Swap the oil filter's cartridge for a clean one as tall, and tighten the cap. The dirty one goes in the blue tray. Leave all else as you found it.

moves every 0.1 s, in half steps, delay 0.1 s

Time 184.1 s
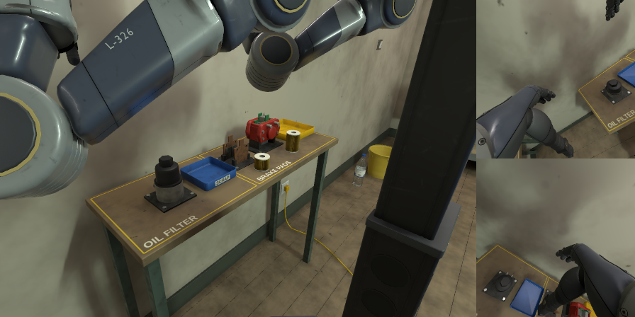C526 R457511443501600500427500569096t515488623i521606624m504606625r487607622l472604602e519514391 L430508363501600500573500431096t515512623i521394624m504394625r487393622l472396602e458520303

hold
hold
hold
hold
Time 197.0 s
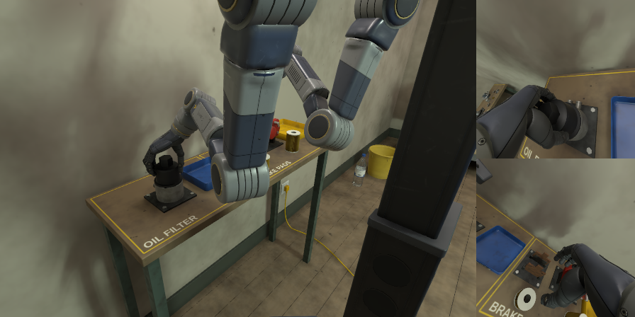C526 R513569484500600500426500567074t515502625i521591626m504591625r488592622l473590609e556556406 L447597431500600500600500509063t516491625i521412625m504412625r487420621l473418609e502560358

L494500500500390500500
L495500497500390500500t503455488i499526497m501515498r501502500
L496498495499390498500t502482499i499510500m500506500r500501500
L498498494499400498500t503500500i500499500m500499500r501500500l500499500
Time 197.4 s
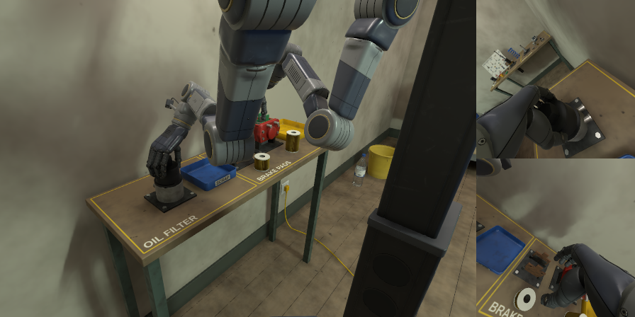C526 R514569484500600500426500567074t515502625i521591626m504591625r488592622l473590609e556556406 L446596431499600501551500586064t512491624i522413626m504412625r487419622l473418609e495549384

L499498496499474498500t503502500i500497500m500498500r500499500l500498500
L502500499499560498500t503502500i500496500m500497500r500497500l500496500
L504500499500602500500t502503500i500496500m500496500r500496500
L507498496500610500500t500513499i500489500m500490500r500488500l500492499
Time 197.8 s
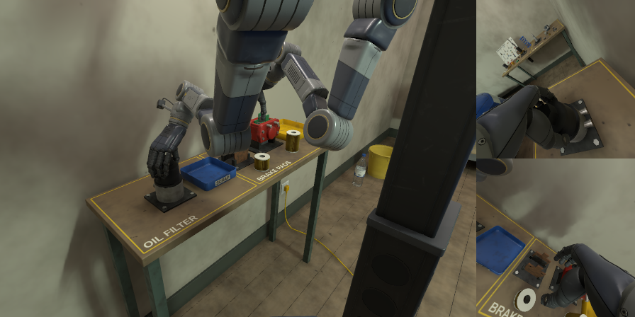C526 R513569484500600500426500567074t515502625i521591626m504591625r488592622l473590609e557556406 L445597431500600500570500572072t515496624i522409626m504409625r487416622l473414609e496552378

L507498496499608498500i500492500m500492500l500492498
L504500499499608498500t500506500i500497500m500497500
L503500500500608500500t500498501i499504500m500503500r501497500l500496499
L503500497500608500500t500495501i499505500m500504500
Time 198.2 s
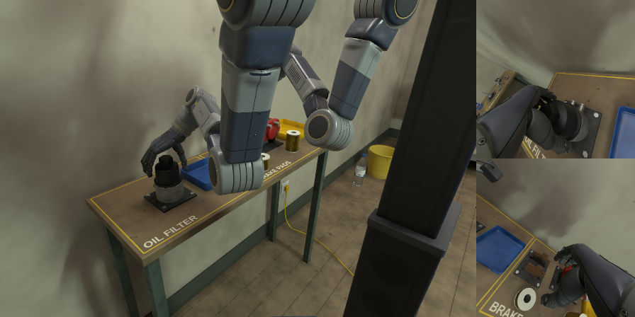C526 R513569484500600500426500567074t515502625i521591626m504591625r488592622l473590609e556556406 L446596431500600500600500496087t515505624i521403626m504403625r487406622l472406607e502560357

L505500496500600500500
L502498496501590502500
L500498497501586502500
L500500497500586500500
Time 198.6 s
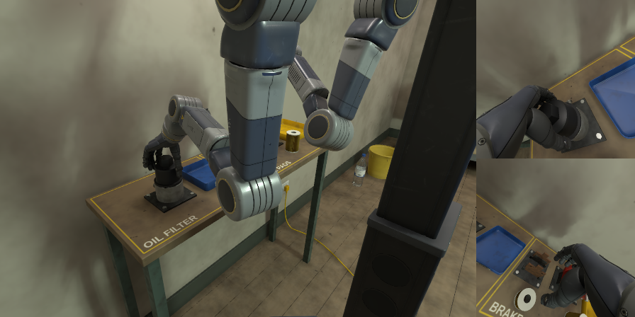C526 R513569484500600500426500567074t515502625i521591626m504591625r488592622l473590609e556556406 L447596430500600499577500437080t515501625i521406626m504405625r488405622l472404607e506561349

L500500497500588500500
L500500497500594500500e463496518
L500500494499600498500
L500500494499604498500
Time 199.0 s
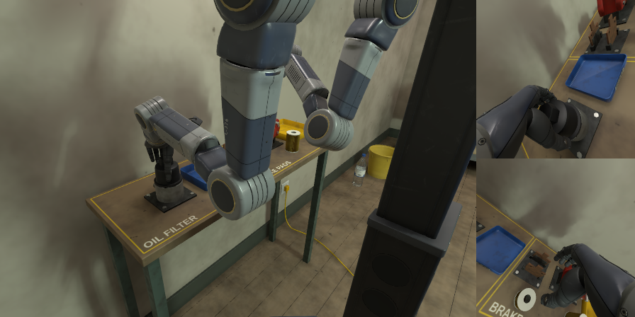C526 R513569484500600500426500567074t515502625i521591626m504591625r488592622l473590609e556556406 L446597430500600499509499400080t515501625i521406626m504405625r488405622l472404607e500561351

L502498499502608499500t500499500i500501500m500502500r500502500
L500498497502610499500t500496500i500503500m500505500r500504500l500502501
L500498497500606500500
L500498497500572500500t500497500i500503500m500505500r500504500l500502501
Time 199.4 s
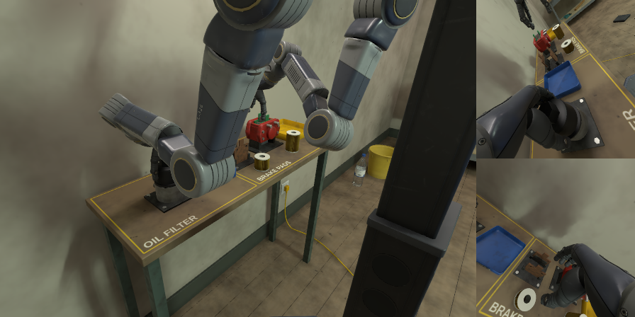C526 R513569484500600500426500567074t515502625i521591626m504591625r488592622l473590609e557556406 L446597430500600500433500426074t515498625i521408626m504409625r488408622l472406607e481554361

L502498499500528500500t500497500i500503500m500505500r500504500l500504501
L503498497t500497500i500498500m501500500r500504500l500504501
Lt500497500m500499500r500504500l500504501
Lt500497500r500505500l500507501
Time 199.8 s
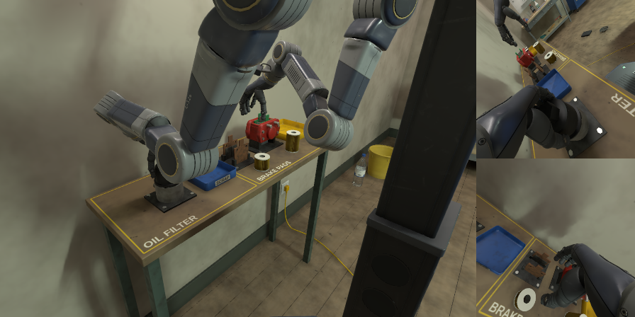C526 R513569484500600500426500567074t515502625i521591626m504591625r488592622l473590609e557556406 L446596430500600500424500435071t515495625i521408626m504410626r488412622l472410609e478552363

Lt500497500i500498500r500505500l500507501
Lt500497500r500505500
Lt500497500r500501500l500504500
L502498499500496500500t500497500i500498500r500499500l500504500
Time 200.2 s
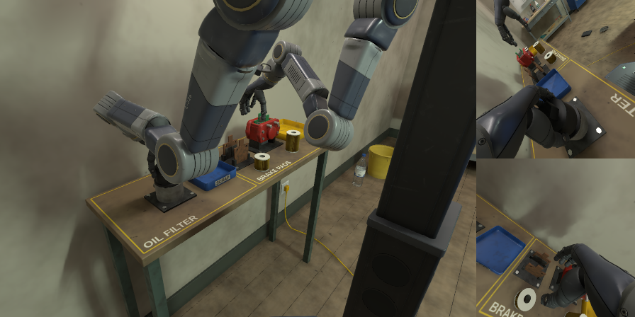C526 R513569484500600500426500567074t515502625i521591626m504591625r488592622l473590609e557556406 L446596429500600500424500435070t516492625i521406626m503409626r488417622l472418610e478552363

L503498500500462500500t500487499i500506500m501504499r500495500l500492499
L506500500500420500500t501470495i500516501m501509499
L507498499500398500500t504460491i500522500m500511499
L508498501500390500500t504464492i500517500r500502500
